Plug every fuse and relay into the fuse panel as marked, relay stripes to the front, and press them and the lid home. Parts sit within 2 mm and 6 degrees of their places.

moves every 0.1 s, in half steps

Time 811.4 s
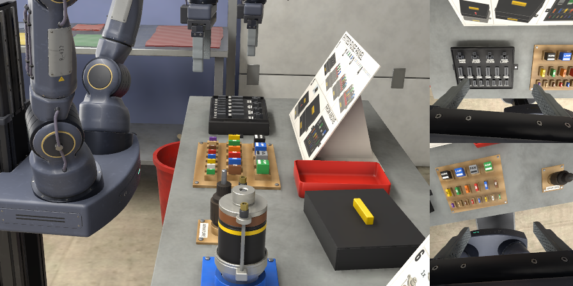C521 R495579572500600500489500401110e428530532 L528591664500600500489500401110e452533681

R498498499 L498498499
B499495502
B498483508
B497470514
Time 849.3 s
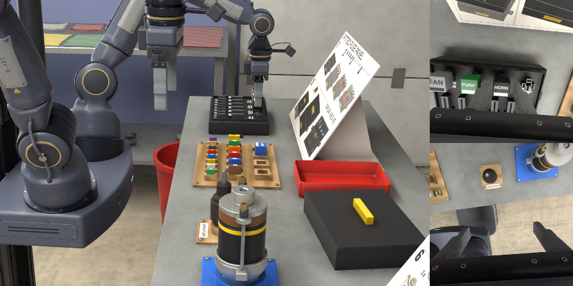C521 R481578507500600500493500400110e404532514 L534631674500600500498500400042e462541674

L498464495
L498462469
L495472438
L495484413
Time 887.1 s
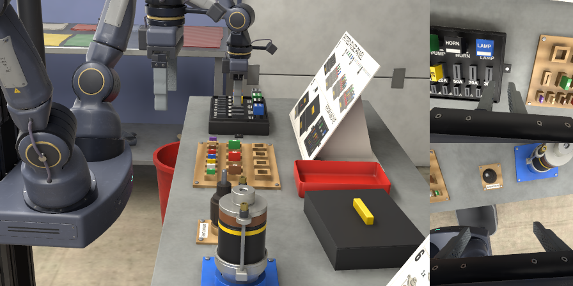C521 R481578507500600500493500400110e404532514 L518625649500600500498500400022e450534670

L492498384
L491500386
L490498388
L491498386
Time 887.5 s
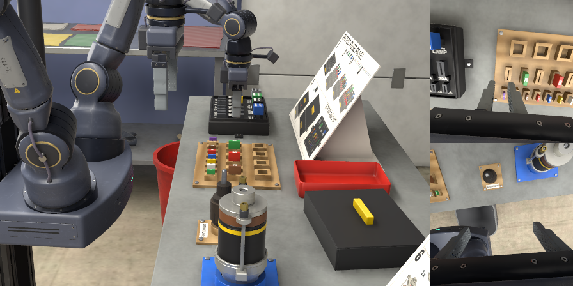C521 R481578507500600500493500400110e404532514 L517625624500600500498500400022e457534662

L493502387
L492508388
L493520397e545516449
L492536414
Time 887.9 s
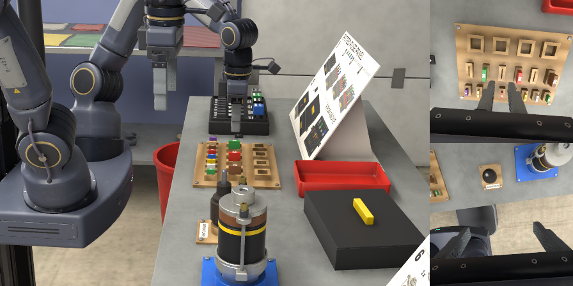C521 R481578507500600500493500400110e404532514 L516627601500600500498500400022e465537651

L495548444
L497552471
L499546493
L499534502
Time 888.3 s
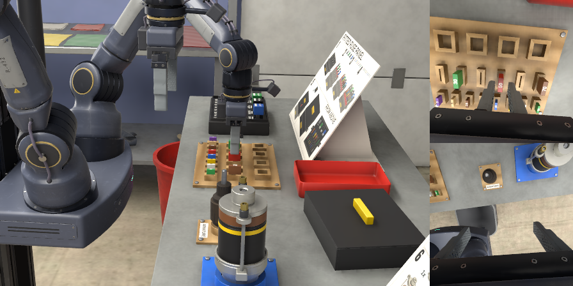C521 R481578507500600500493500400110e404532514 L515638593500600500498500400022e472540645

L498520504
hold
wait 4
L499500502
hold
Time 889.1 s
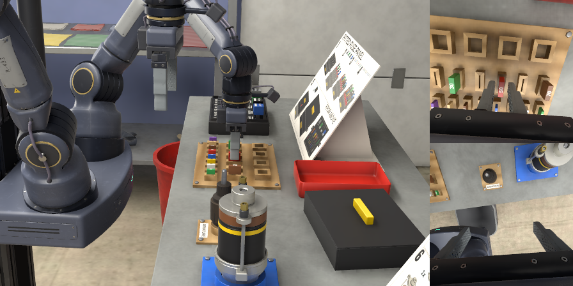C521 R481578507500600500493500400110e404532514 L515640593500600500498500400022e473541645

hold
hold
L497498501500500500478
hold
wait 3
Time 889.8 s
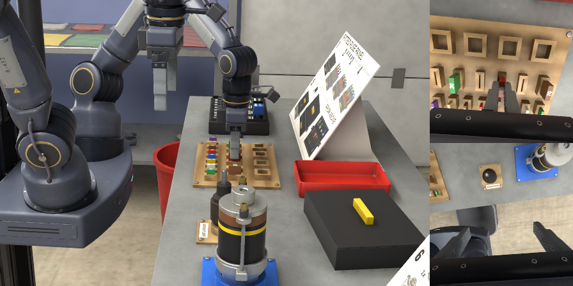C521 R481578507500600500493500400110e404532514 L515640593500600500498500400008e473541644

hold
L499488502
L499470502
L498452510
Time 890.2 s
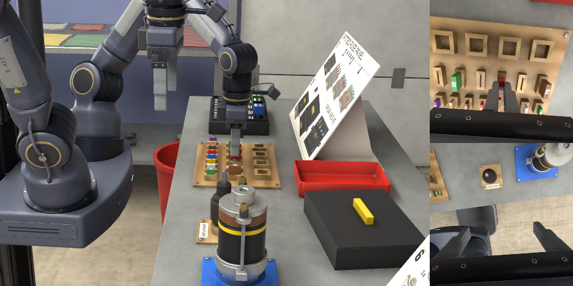C521 R481578507500600500493500400110e404532514 L516637593500600500498500400008e472540645

L499438523
L500438548
L503450577
L505468597
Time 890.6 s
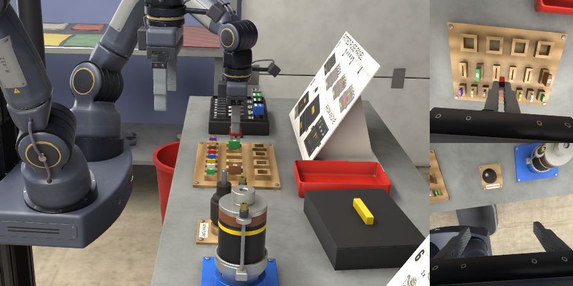C521 R481578507500600500493500400110e404532514 L516626603500600500498500400008e464536653

L504484606
L504494606
L505498608
L506500606
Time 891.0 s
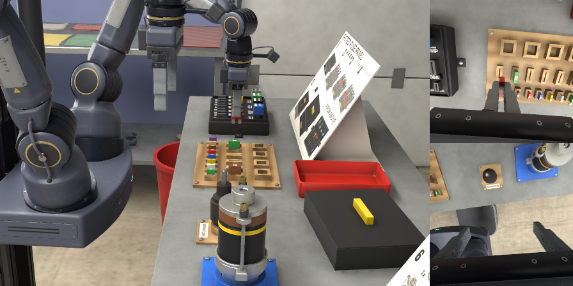C521 R481578507500600500493500400110e404532514 L517624625500600499498499400008e456534663

L505500608
L503498607
L505498608
L506498606
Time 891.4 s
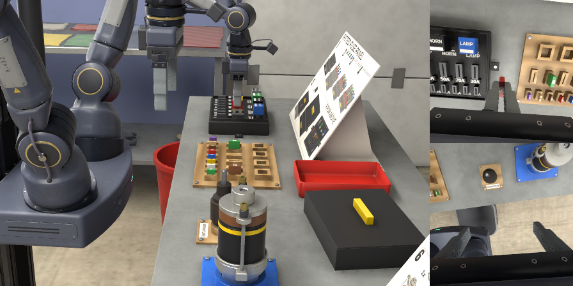C521 R481578507500600500493500400110e404532514 L518624648500600499498499400008e450534670

L505500604
L503502597
L504502586
L502504568
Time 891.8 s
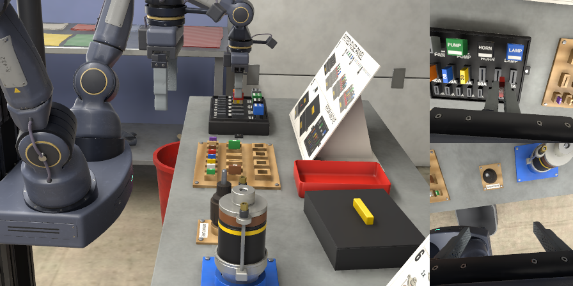C521 R481578507500600500493500400110e404532514 L520624668500600500498500400008e448534673

L500510556
L500514537
L499516519
L498512504
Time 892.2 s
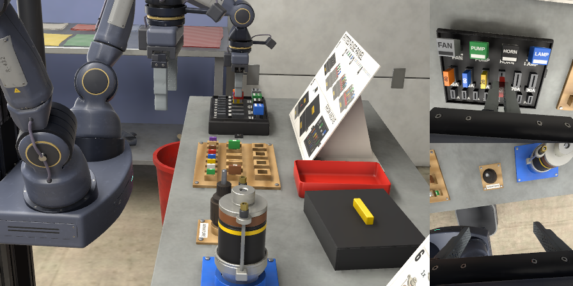C521 R481578507500600500493500400110e404532514 L520627677500600500498500400008e449535674

L498506499
hold
hold
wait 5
L498502499
